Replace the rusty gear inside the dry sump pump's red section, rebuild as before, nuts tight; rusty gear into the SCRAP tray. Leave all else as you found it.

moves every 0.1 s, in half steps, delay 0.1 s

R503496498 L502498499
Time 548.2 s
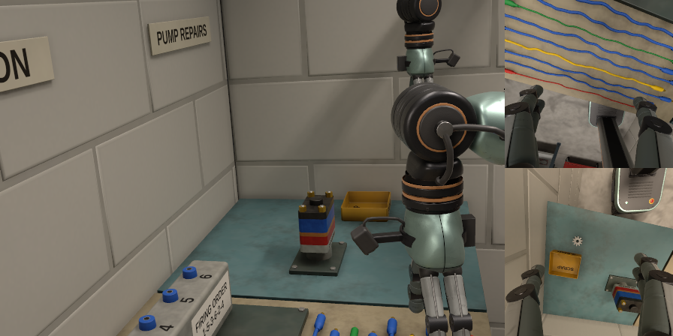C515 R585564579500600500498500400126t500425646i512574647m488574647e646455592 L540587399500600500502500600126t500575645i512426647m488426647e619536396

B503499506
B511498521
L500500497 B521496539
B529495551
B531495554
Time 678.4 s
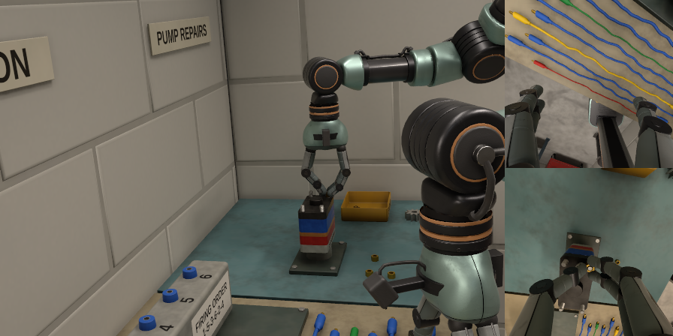C515 R530593552500600500600500493000t500489645i512506646m488506646e610529556 L538587374500600500482500598126t500575645i512426647m488426647e616536388

R504494500500538500500t500499500i500501500m500501500
R504492500500570500500t500498500i500502500m500502500
R504492500500594500500t500497500i500504500m500503500
R504494498501606502500t500497500i500505500m500504500
R502498499501612502500t500496500i500508500m500507500
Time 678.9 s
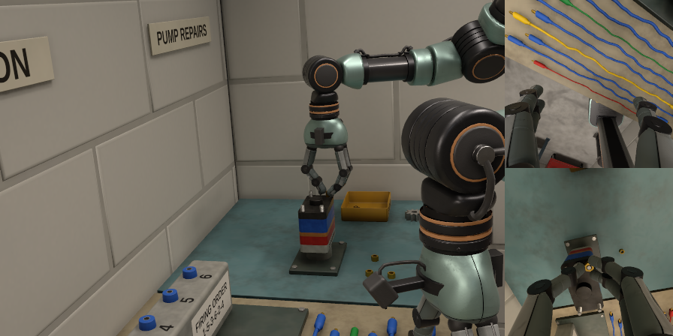C515 R530592552500600500586500449006t500485645i512508646m488509646e610529556 L538587374500600500482500598126t500575645i512426647m488426647e616536388

R502498499500616500500
R502498499500614500500t500499500
R502498499500614500500t500501500
R504498498500614500500
R504496498500616500500
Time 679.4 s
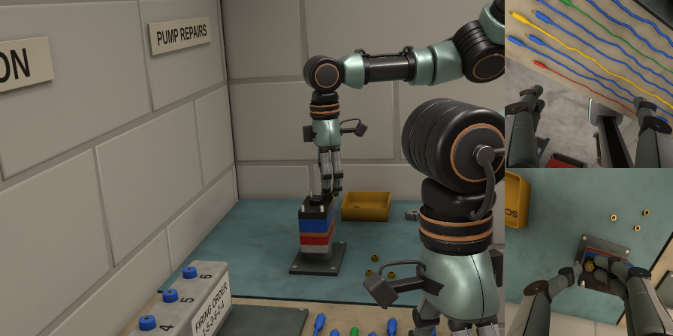C515 R530592552500600500498500400016t500482645i512516646m488515646e610529556 L538587374500600500482500598126t500575645i512426647m488426647e616536388

R504496498500614500500
R504498498500612500500
R502498499500614500500
R502498499501612502500
R502496499501616502500
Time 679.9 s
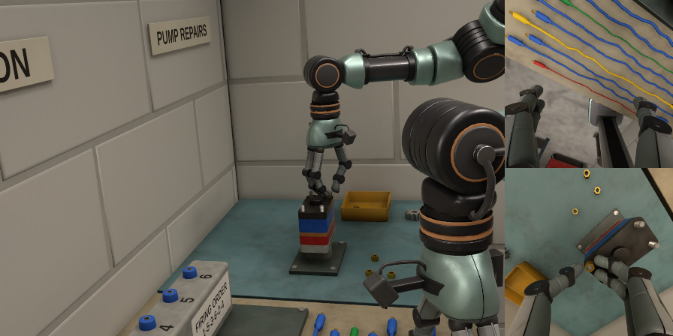C515 R531592552500600500412500453016t500483645i512516646m488515646e610529556 L538587374500600500482500598126t500575645i512426647m488426647e616536388

R504496498500614500500
R504498498500614500500
R503498497500614500500
R501498497500614500500
R501496497500614500500
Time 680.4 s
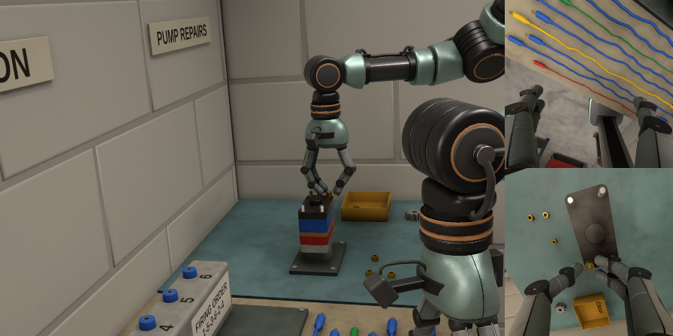C515 R531592552500600500416500555016t500483645i512516646m488516646e610529556 L538587374500600500482500598126t500575645i512426647m488426647e616536388

R502498499500614500500
R502498499500614500500
R502498499500614500500
R502496499500614500500
R502496499500602500500
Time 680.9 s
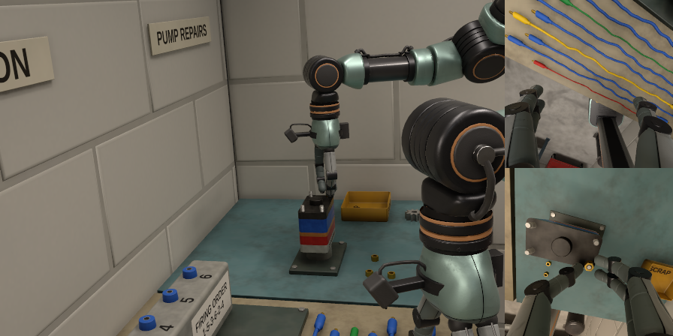C515 R530592552500600500507500600016t500483645i512516646m488516646e610529556 L538587374500600500482500598126t500575645i512426647m488426647e616536388

R502498499502584499500
R502502499502556499500
R502504499501530502500
R504502498
R504500498
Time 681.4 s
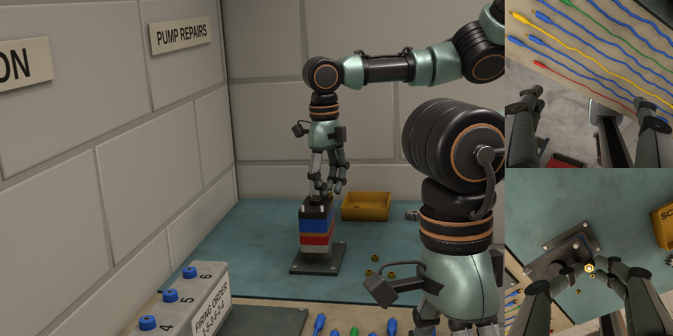C515 R530592552500600500567500574016t500483645i512516646m488516646e610529556 L538587374500600500482500598126t500575645i512426647m488426647e616536388

R502498499500500500500
hold
Rt500504500i500497500m500497500
R503498497500496500500m500496500
R504498498500494500500t500504500i500497500m500496500
R504498498500494500500t500504500i500496500m500496500
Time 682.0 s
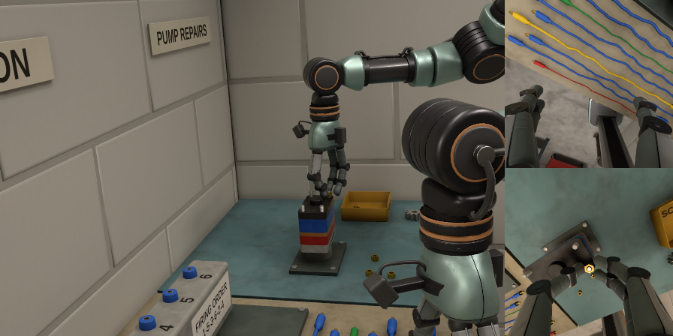C515 R530593552500600500567500574011t500486645i512514646m488514646e610529556 L538587374500600500482500598126t500575645i512426647m488426647e616536388

Rt500499500m500496500
R504498500500498500500t500499500i500496501m500496500
R504498500500492500500i500496501m500496500
R502498499500462500500i500496500m500496500
R502498499500430500500m500498500
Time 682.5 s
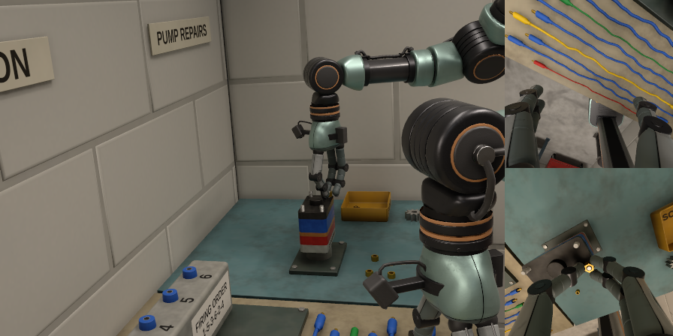C515 R530593552500600500563500577006t500486646i512509647m488508646e610529556 L538587374500600500482500598126t500575645i512426647m488426647e616536388

R504498498500404500500t500506498i500496498m500498499
R503498497500392500500t500511496i500492496m500495497
R501498497500388500500t500514494i500488495m500492496
R499500498498386501500i500485494m500494497
R496500495498386501500
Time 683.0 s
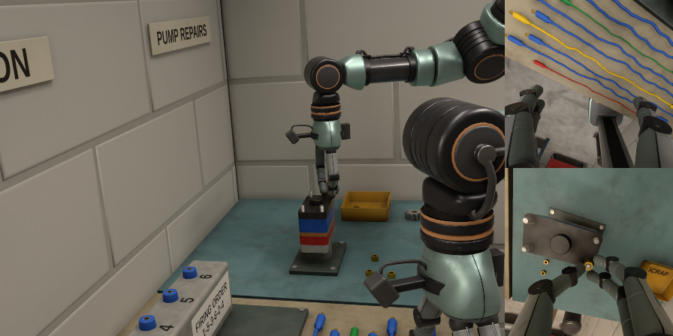C515 R531592552501600501482499598005t500487645i512516649m488502644e610529556 L538587374500600500482500598126t500575645i512426647m488426647e616536388

R493502494498384501500t500509496i500485494m500499500
R496498495498384501500t500509496i500487495
R498498494498384501500t500510496
R498498494498386501500i500487495m500498499
R499498494498386501500
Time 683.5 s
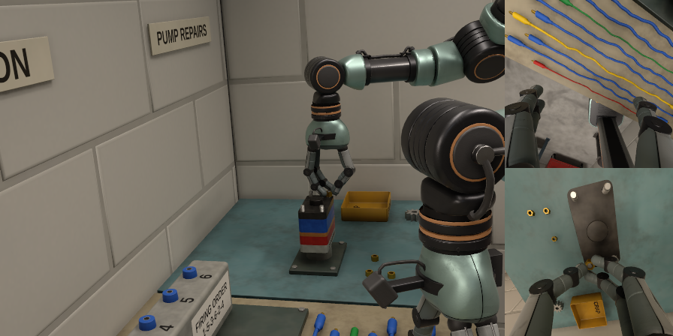C515 R531592553500600500402500521000t500490644i512512647m488500643e610529556 L538587374500600500482500598126t500575645i512426647m488426647e616536388

R501498493500386500500
R501498493500384500500
R501498493499384498500
R504498494499384498500
R502498495498386501500
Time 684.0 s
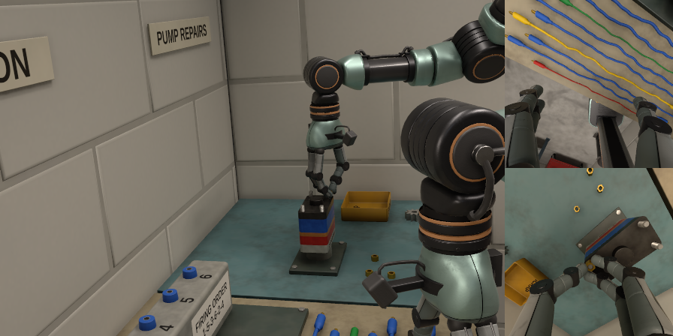C515 R530592553500600500426501432000t500490644i512510647m488499643e610529556 L538587374500600500482500598126t500575645i512426647m488426647e616536388

R502500495498386501500
R502500495500386500500
R502500495500386500500
R504500494500386500500
R505500496499384498500
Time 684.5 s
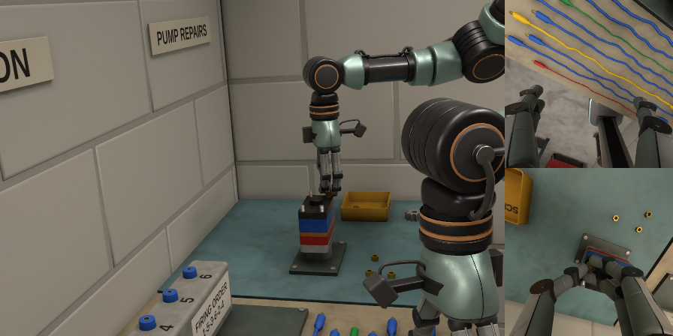C515 R530592552500600500523500403000t500490644i512509647m488498642e610529556 L538587374500600500482500598126t500575645i512426647m488426647e616536388

R505500496499382498500
R507500495500388500500
R507500497500396500500
R507500497500416500500
R506500499500448500500
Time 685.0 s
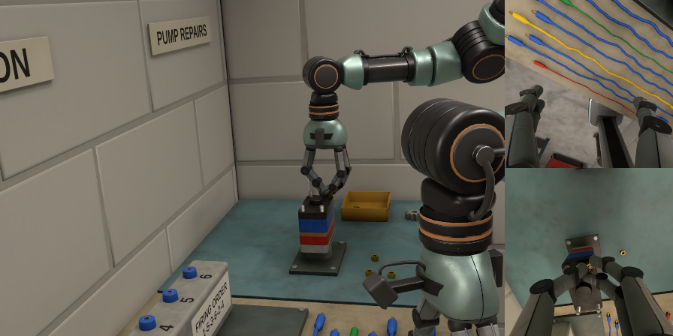C515 R530592552500600500598500478000t500490644i512509647m488497642e610529556 L538587374500600500482500598126t500575645i512426647m488426647e616536388

hold
hold
R506500499502500499500
hold
hold
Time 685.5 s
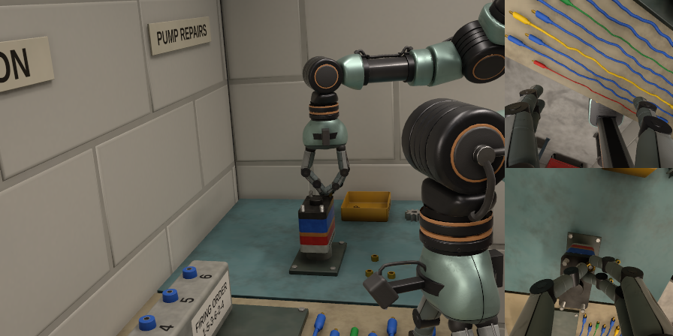C515 R530592552499600500600501493000t500490644i512509647m488498642e610529556 L538587374500600500482500598126t500575645i512426647m488426647e616536388

R507498501499502498500i500489496
R507496501499510498500t500506497i500493497m500505502
R507496501500540500500t500499500i500502499m500512504
R507496501500572500500t500494501i500507500m500517505
R507496501500596500500t500493501i500508500m500518505
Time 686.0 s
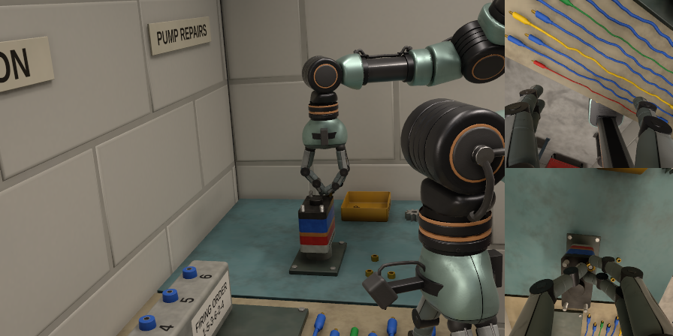C515 R530592552500600500598500481000t500489644i512509647m488499642e610529556 L538587374500600500482500598126t500575645i512426647m488426647e616536388

R506498499502608499500t500494501i500507500m500519505
R504498500502614499500t500498500i500503500m500512502
R502496499500616500500m500503500
R502498499500616500500m500498499
R502498499500612500500i500499500
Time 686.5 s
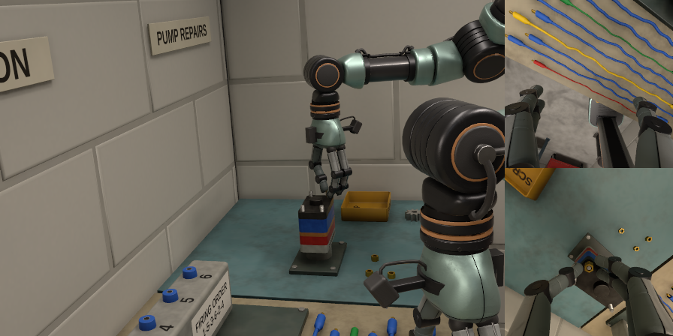C515 R531592552500600500539500408018t500483645i512517646m488519647e610529556 L538587374500600500482500598126t500575645i512426647m488426647e616536388

R504496498500614500500m500498500
R504496498500616500500
R504498498500616500500
R502498499501616502500
R502498499501614502500
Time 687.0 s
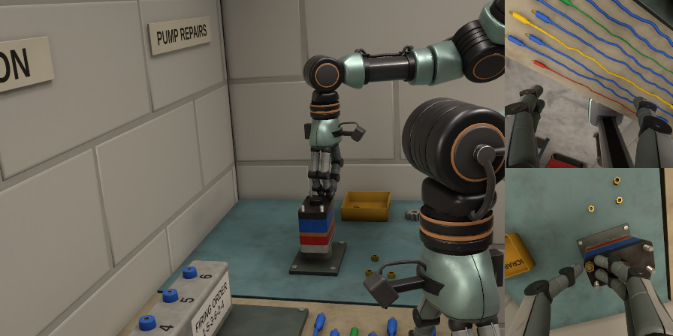C515 R531592552500600500439500421016t500483645i512516646m488516647e610529556 L538587374500600500482500598126t500575645i512426647m488426647e616536388

R504498498500612500500
R504496498500614500500
R502496499500612500500
R502498499500614500500
R502498499500616500500
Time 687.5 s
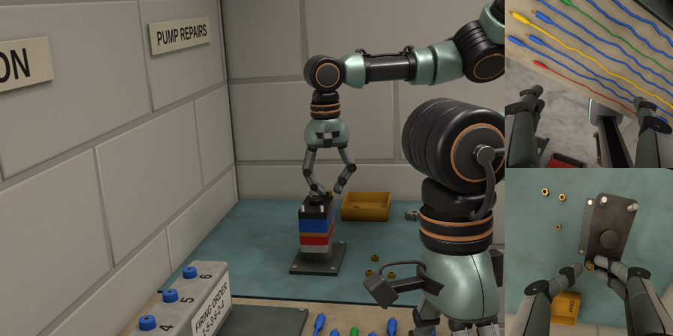C515 R531592552500600500401500514016t500483645i512516646m488516647e610529557 L538587374500600500482500598126t500575645i512426647m488426647e616536388

R503498497500614500500
R503498497500616500500
R502498499500612500500
R502496499501616502500
R502496499503616501500
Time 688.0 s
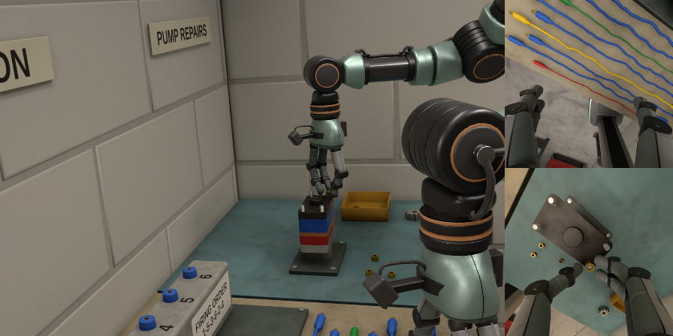C515 R531592552500600499464501593016t500483645i512516646m488516647e610529556 L538587374500600500482500598126t500575645i512426647m488426647e616536388

R502498499502614499500
R501498497500600500500
R501498497500588500500
R502500499500558500500
R502504499500530500500
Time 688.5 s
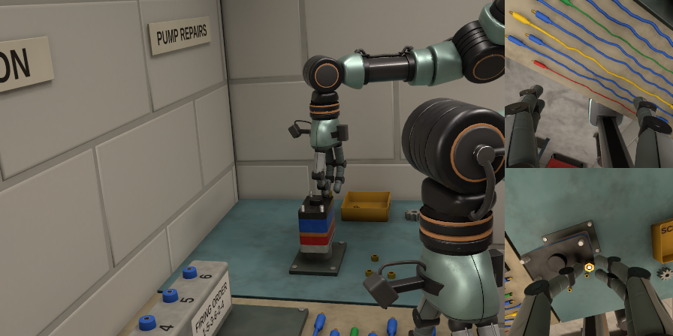C515 R530592552500600500557500582016t500483645i512516646m488516647e610529556 L538587374500600500482500598126t500575645i512426647m488426647e616536388

R504502498501510502500
hold
R502498499500500500500
R502498499
hold
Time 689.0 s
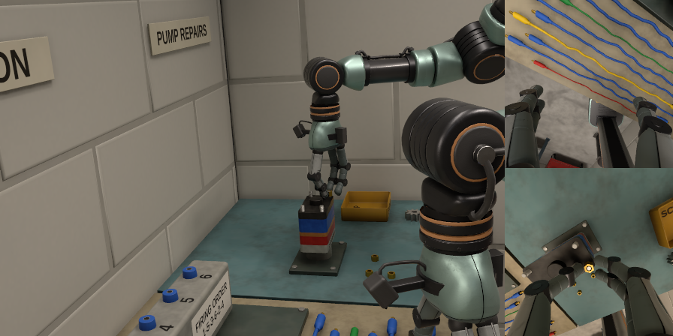C515 R530593552500600500568500574016t500483645i512516646m488516647e610529556 L538587374500600500482500598126t500575645i512426647m488426647e616536388

R504498498500496500500t500504500i500496500m500495500
R502496499500482500500i500495500
R502496499500470500500t500504500i500495500m500495500
R502498499500476500500t500505500i500495500m500494500
R504498498500490500500t500499500i500495500m500494500
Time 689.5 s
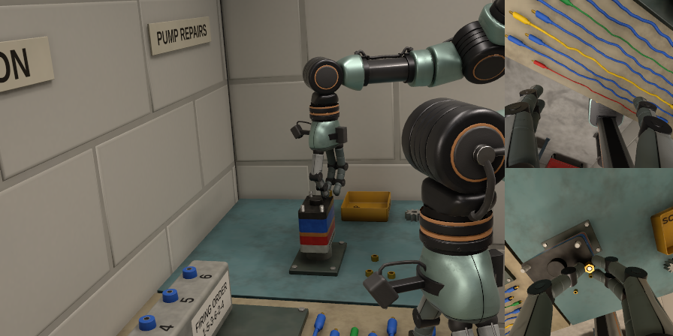C515 R530592552500600500559500581009t500486645i512512647m488512647e610529556 L538587374500600500482500598126t500575645i512426647m488426647e616536388

R504498500500496500500t500499500i500495500m500494500
R504498500500492500500t500501500i500497500m500499500
R504498498500464500500t500508497i500498498m500497498
R504498498500432500500t500513495i500495497m500494497
R504498498500408500500t500515494i500492496m500492496
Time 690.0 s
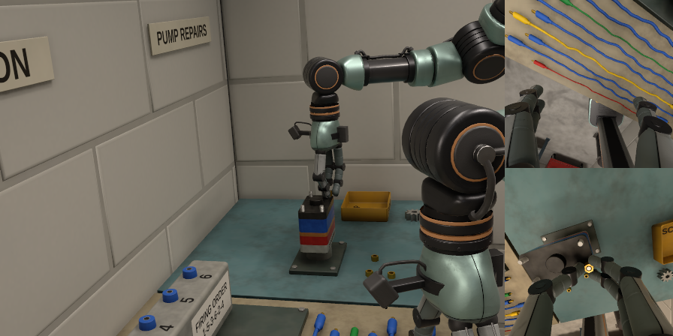C515 R530593552500600500545500590004t500487646i512507647m488507647e610529556 L538587374500600500482500598126t500575645i512426647m488426647e616536388

R504496500500396500500
R504496500500390500500i500491496m500492496
R503496501500386500500
R503496501500386500500
R503496501498388501500
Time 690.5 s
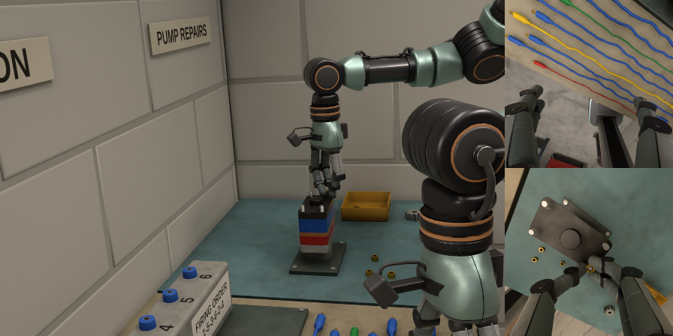C515 R531593551501600500453500588000t500489645i512507646m488506646e610529556 L538587374500600500482500598126t500575645i512426647m488426647e616536388

R501496502498390501500
R501496502500390500500
R500496500501388502500
R502496499500388500500
R502496499500386500500
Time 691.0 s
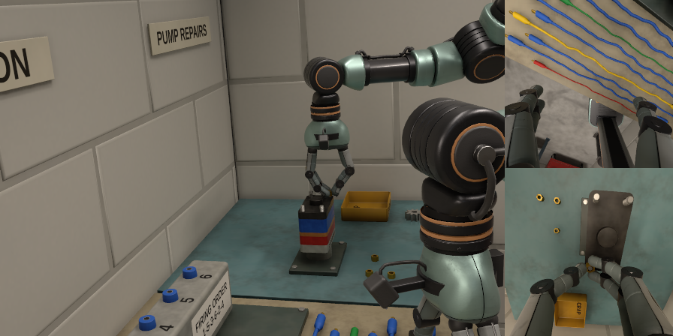C515 R531593552500600500400500504000t500489645i512507646m488506646e610529556 L538587374500600500482500598126t500575645i512426647m488426647e616536388

R500496500500388500500
R502496499500388500500
R501496497500388500500
R501496497500388500500
R501496497500390500500
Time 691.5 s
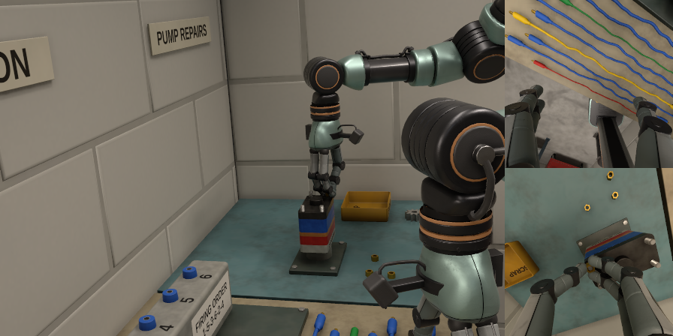C515 R531593552500600500447500415000t500489645i512507646m488506646e610529556 L538587374500600500482500598126t500575645i512426647m488426647e616536388

R503496497500386500500
R503496497500386500500
R503496497500386500500
R503496497500388500500
R505496496500388500500
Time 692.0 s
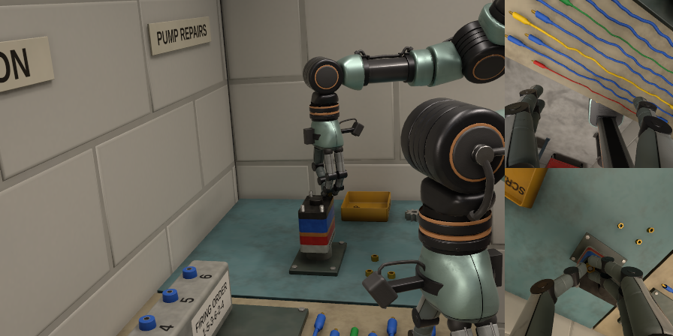C515 R530592552500600500546500411000t500489645i512507646m488506646e610529556 L538587374500600500482500598126t500575645i512426647m488426647e616536388

R506496498500390500500
R506496498500398500500m500493497
R506496498500416500500
R506498498500450500500
R506498499502482499500
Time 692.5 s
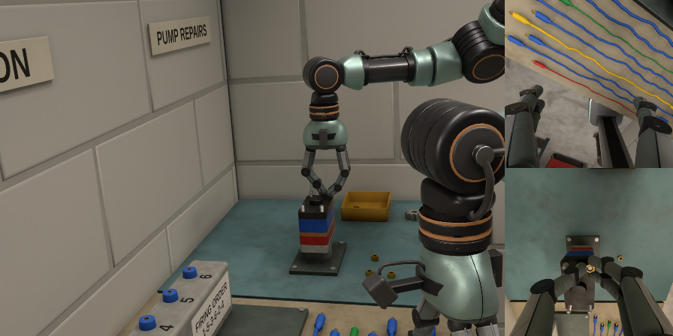C515 R530592552500600500599500485000t500489645i512507646m488506646e610529556 L538587374500600500482500598126t500575645i512426647m488426647e616536388

hold
hold
R504496500500504500500t500510495i500494497m500495498
R506494499500510500500t500503498i500498499m500498499
R506494499500538500500t500499500i500501500m500501500
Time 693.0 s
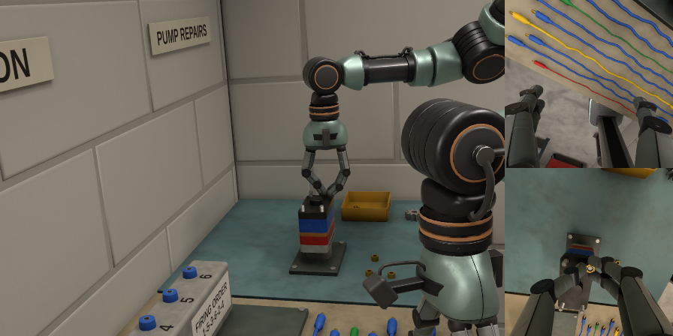C515 R530592552500600500600500492001t500489645i512507646m488506646e610529556 L538587374500600500482500598126t500575645i512426647m488426647e616536388

R504492500500570500500t500498500i500502500m500502500
R504492500500596500500t500498500i500504500m500503500
R504496498500610500500t500497500i500505500m500504500
R502498499500612500500t500496499i500507500m500507499
R503498501500612500500m500507500
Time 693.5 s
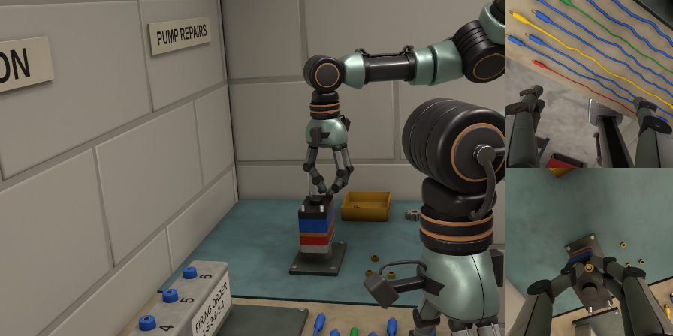C515 R530592552500600500573500432009t500484646i512511646m488510647e610529556 L538587374500600500482500598126t500575645i512426647m488426647e616536388

R503498501500614500500t500499500m500505501
R504498498500614500500t500501500
R504496498500616500500
R504496498500614500500
R504498498500614500500
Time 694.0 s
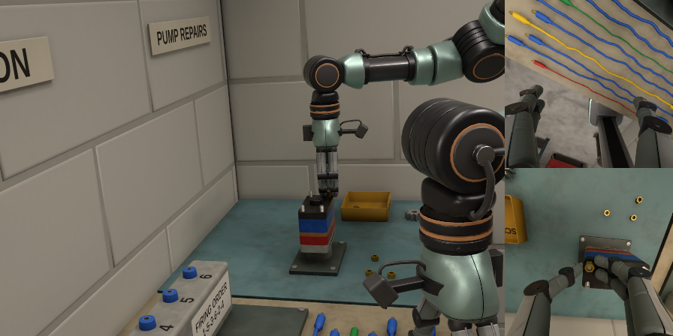C515 R531592552500600500477500403017t500483645i512516646m488517647e610529557 L538587374500600500482500598126t500575645i512426647m488426647e616536388

R504498498500614500500m500499499
R502498499500616500500
R502496499500614500500
R501496497500614500500
R503498497502616499500
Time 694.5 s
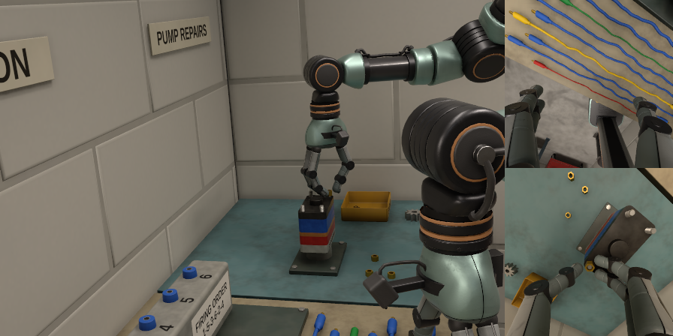C515 R531592552500600499404500472016t500483645i512516646m488516646e610529557 L538587374500600500482500598126t500575645i512426647m488426647e616536388

R504498498502614499500
R502498499501612502500
R502498499501614502500
R504498498500614500500
R501496497500614500500
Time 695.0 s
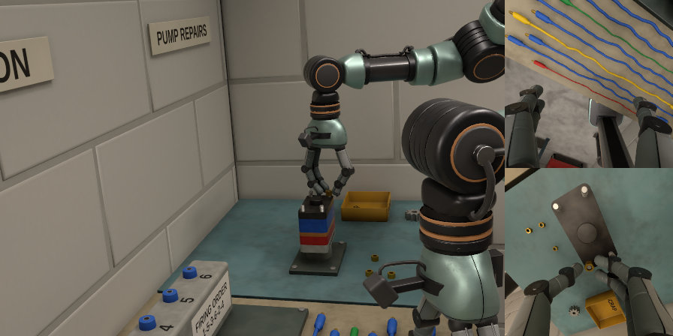C515 R531592552500600500429500571016t500483645i512516646m488516646e610529556 L538587374500600500482500598126t500575645i512426647m488426647e616536388

R501496497500616500500
R501498497500614500500
R502498499500612500500
R502496499501602502500
R502498499503590501500
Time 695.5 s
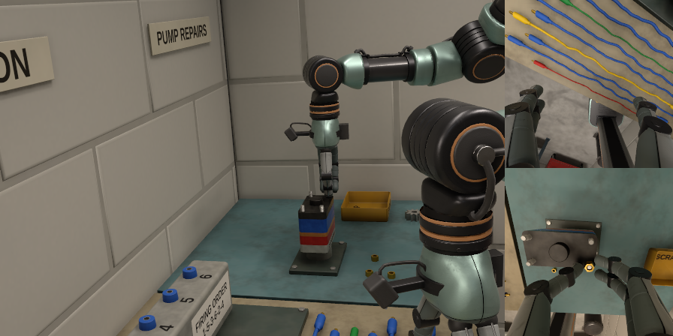C515 R530592552500600499526500597016t500483645i512516646m488516646e610529556 L538587374500600500482500598126t500575645i512426647m488426647e616536388

R502500499500560500500
R502502499500528500500
R502500499500510500500
R504498498
hold
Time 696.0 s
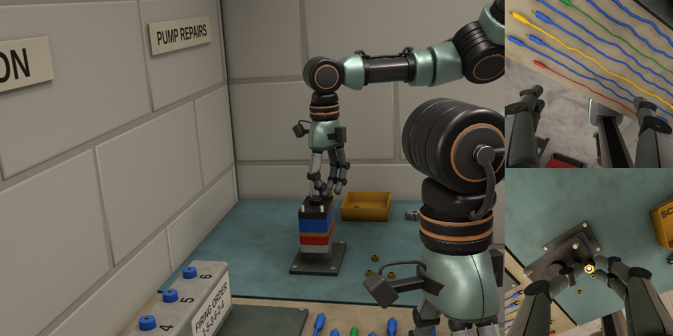C515 R530592552500600500568500574016t500483645i512516646m488516646e610529556 L538587374500600500482500598126t500575645i512426647m488426647e616536388

hold
R502498499500498500500t500504500i500497500m500497500
R502498499500496500500m500496500
R502498499500494500500t500504500i500496500m500496500
Rt500499500i500496500m500496500
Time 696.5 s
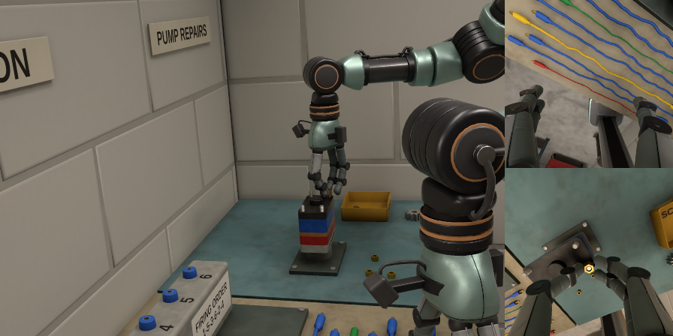C515 R530592552500600500567500575012t500485645i512514646m488514646e610529556 L538587374500600500482500598126t500575645i512426647m488426647e616536388

R504498498500498500500t500499500i500496500m500496500
R504498498500492500500i500496500m500496500
R504498498500462500500i500496500m500496500
R504496498501430502500i500496500m500496500
R504496498501406502500i500496500m500496500
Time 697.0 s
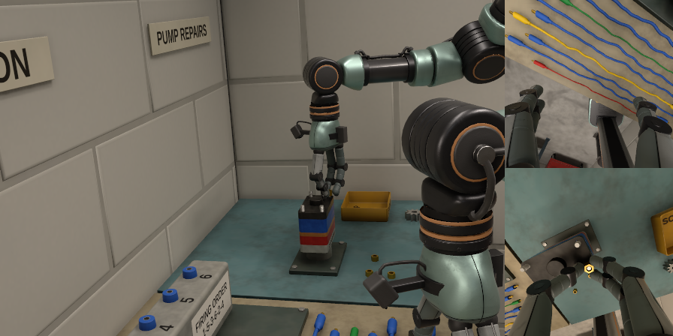C515 R530592552500600500555500583007t500485645i512509646m488508646e610529556 L538587374500600500482500598126t500575645i512426647m488426647e616536388

R502496499500392500500t500503499i500499499m500499499
R502498499500386500500t500508497i500495497m500497498
R501498497500388500500t500513495i500491496m500494497
R504496498500386500500t500513495i500491496m500493497
R502496499500386500500i500490496
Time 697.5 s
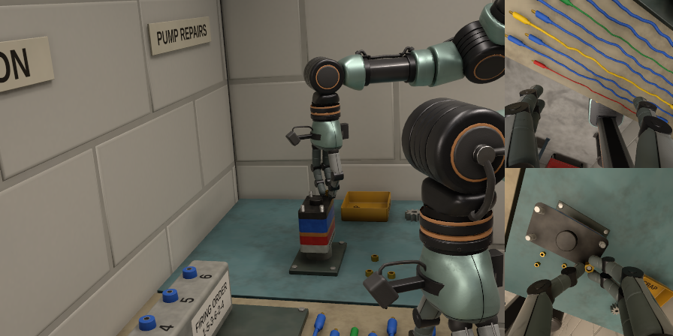C515 R531592552500600500462500593002t500487645i512508646m488505646e610529556 L538587374500600500482500598126t500575645i512426647m488426647e616536388

R502496499500384500500
R502496499500384500500i500490496m500494498
R502496499500386500500
R502496499500384500500
R502496499500384500500
